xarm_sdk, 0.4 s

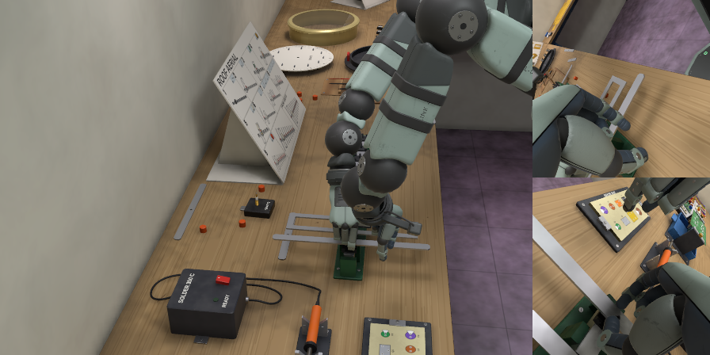R 453 116 864, -4 -5 -100, -6 100 -5, 6, tips 15 26 91, 15 50 92, 6 38 53, -8 36 47. L 384 199 920, 0 0 -100, 28 96 0, 14, tips 12 -21 104, 13 -58 105, 5 -36 62, -9 -34 55. Base. Camera 371 1168 1638, 19 -84 -51, -98 -20 -5
right.set_servo_cartesian([453.1, 116.0, 863.6, -177.2, -2.6, -176.7])
right.set_gripper_position(60)
right.move_thumb(15.2, 25.8, 90.8)
right.move_index(15.3, 49.9, 91.7)
right.move_middle(5.6, 38.2, 52.8)
right.move_ring(-8.5, 35.9, 46.9)
left.set_servo_cartesian([384.2, 199.1, 920.3, 179.8, 0.2, 163.6])
left.set_gripper_position(144)
left.move_thumb(12.5, -20.8, 104.3)
left.move_index(12.8, -57.6, 105.4)
left.move_middle(4.8, -36.4, 62.0)
left.move_ring(-8.8, -33.8, 55.4)
base.move(0.0, 0.0, 0.0)

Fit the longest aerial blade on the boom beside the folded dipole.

right.set_servo_cartesian([453.3, 115.9, 854.1, -177.2, -2.6, -176.7])
right.set_gripper_position(0)
right.move_thumb(15.6, 31.1, 88.5)
right.move_index(15.9, 45.8, 89.7)
right.move_middle(5.6, 37.7, 53.6)
right.move_ring(-8.4, 35.5, 47.6)
left.set_servo_cartesian([384.2, 198.9, 920.3, 179.8, 0.2, 163.5])
left.set_gripper_position(140)
left.move_thumb(13.0, -20.5, 104.6)
left.move_index(12.7, -57.1, 105.4)
left.move_middle(4.7, -36.6, 62.3)
left.move_ring(-8.8, -33.8, 55.5)
base.move(0.0, -0.1, 0.0)
